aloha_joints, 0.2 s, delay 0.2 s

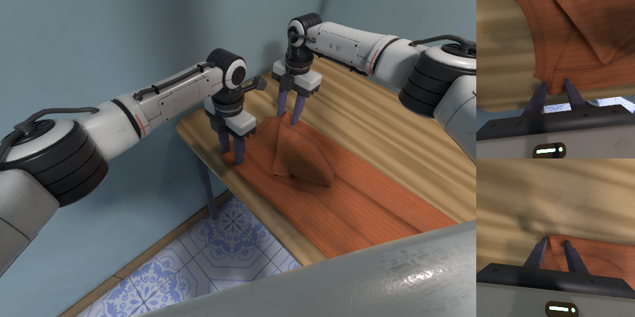R joints 78 27 -87 44 -96 83 -101, 609 -301 816, -3 -2 -100, -88 -47 4, 46. L joints 74 -13 -84 44 74 -86 -5, 505 -94 815, -3 -2 -100, -88 -47 4, 46. Torso joints 358. Base. Head -14 54. Camera 139 -18 1317, 57 -14 -81, -25 -97 0
[1.290, -0.231, -1.459, 0.766, 1.295, -1.497, -0.090, 0.36, 1.364, 0.467, -1.523, 0.761, -1.677, 1.443, -1.759, 0.36, 0.358, 0.000, 0.000, 0.000, -0.249, 0.950]

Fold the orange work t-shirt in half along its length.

[1.281, -0.231, -1.462, 0.776, 1.291, -1.492, -0.080, 0.29, 1.357, 0.484, -1.526, 0.788, -1.678, 1.439, -1.749, 0.29, 0.357, 0.000, 0.000, 0.000, -0.249, 0.950]
